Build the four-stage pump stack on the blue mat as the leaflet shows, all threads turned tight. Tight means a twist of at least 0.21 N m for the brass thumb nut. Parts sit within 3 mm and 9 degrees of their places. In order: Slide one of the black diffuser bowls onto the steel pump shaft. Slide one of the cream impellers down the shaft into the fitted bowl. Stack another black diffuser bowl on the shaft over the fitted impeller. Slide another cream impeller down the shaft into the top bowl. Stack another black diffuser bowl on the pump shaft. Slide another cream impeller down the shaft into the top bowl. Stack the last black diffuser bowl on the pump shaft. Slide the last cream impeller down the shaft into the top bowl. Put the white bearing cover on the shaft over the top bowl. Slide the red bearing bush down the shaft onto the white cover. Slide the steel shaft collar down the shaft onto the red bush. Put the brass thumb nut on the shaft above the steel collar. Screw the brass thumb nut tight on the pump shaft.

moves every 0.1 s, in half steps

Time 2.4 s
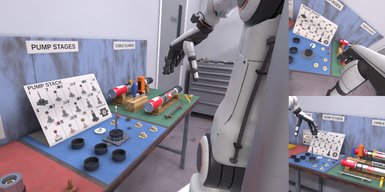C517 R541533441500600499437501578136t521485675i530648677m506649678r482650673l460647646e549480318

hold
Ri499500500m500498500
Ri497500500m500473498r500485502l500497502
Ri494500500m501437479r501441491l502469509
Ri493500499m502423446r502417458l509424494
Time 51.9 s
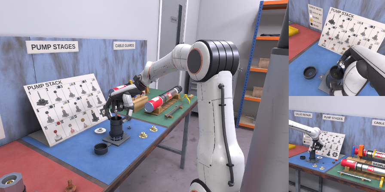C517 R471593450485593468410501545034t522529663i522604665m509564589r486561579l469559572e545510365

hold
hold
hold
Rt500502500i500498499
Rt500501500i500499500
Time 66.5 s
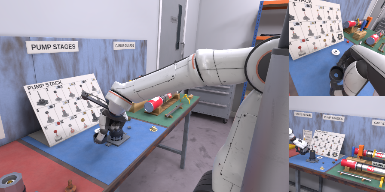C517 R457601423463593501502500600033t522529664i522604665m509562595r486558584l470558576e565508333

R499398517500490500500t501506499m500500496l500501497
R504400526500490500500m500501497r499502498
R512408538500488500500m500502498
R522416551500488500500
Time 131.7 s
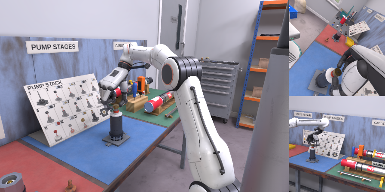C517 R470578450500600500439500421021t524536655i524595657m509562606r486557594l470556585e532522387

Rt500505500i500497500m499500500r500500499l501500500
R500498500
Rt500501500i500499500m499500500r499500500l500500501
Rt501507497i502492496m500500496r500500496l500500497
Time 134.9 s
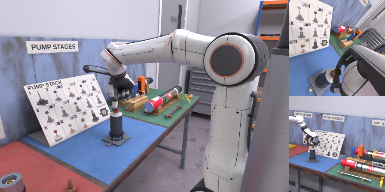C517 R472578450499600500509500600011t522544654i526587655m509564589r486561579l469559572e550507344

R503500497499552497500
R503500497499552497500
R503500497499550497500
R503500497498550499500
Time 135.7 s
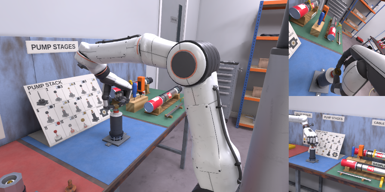C517 R472578450500600501575499567011t521543654i526587655m509564589r486561579l469559572e532511358

R503500497498512499500
hold
hold
R503500497500496500500t506513495i501489495
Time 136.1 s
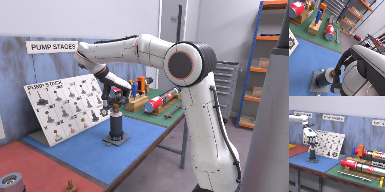C517 R472578450501600500576499566011t522543654i526587655m509564589r486561579l469559572e531512359

R503500499500492500500t502504499i500496499
R503500499500492500500t500499500i501500500
R503498499499492502500i500501500
R503488497t500499500i500502500
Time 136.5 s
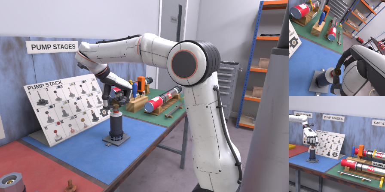C517 R472578449500600500571500570014t522541654i526589656m509564589r486561579l469559572e533511358

R505474498500496500500t500498500
R506452496500488500500t500494501i499506500m500499503r500499502l500499502
R508436490500480500500t500490501i498511500m500499508r500500505
R513434486500472500500t501492501m500497510r500498505l501497507
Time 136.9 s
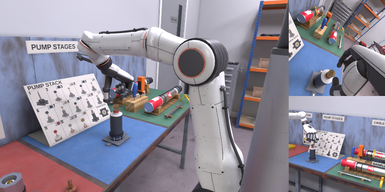C517 R473567448501600500563500578025t521534655i525598656m509562595r486561583l469558574e536510355

R516438483500468500500t501496499i498505500m500499510r500497509l501499504
R521446476500468500500t501499499m500500508l502497505
R526450470500468500500r499501505l501498504
R531452463502470501500t501500500m500501503r500500503l501498504
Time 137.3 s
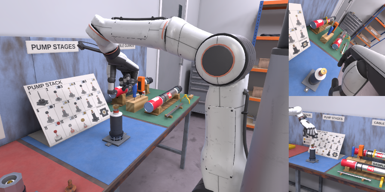C517 R477556443501600500542500591028t523532654i523601656m509562604r486558591l470555581e546507347

R532460459502476501500r500500503
R528472464500486500500r500499502l500501502
R519486475
R509494489r500499501
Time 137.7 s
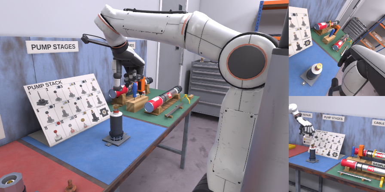C517 R482551436501600501533499594029t523532654i523601656m509562605r486558593l470555584e555507340

R503498497500500500500l500500501
hold
hold
hold
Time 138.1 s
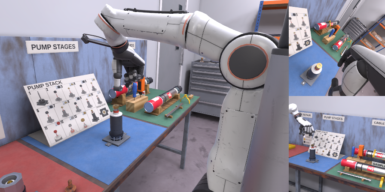C517 R482551436501600501533499594029t523532654i523601656m509562605r486557594l469555584e556507339

hold
hold
hold
hold
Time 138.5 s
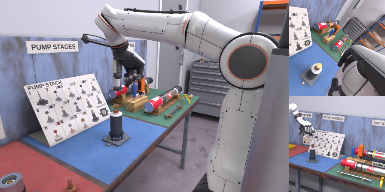C517 R482551436501600501533499594029t523532654i523601656m509562605r486557594l469555584e556507339

hold
hold
hold
hold
R503498499
done
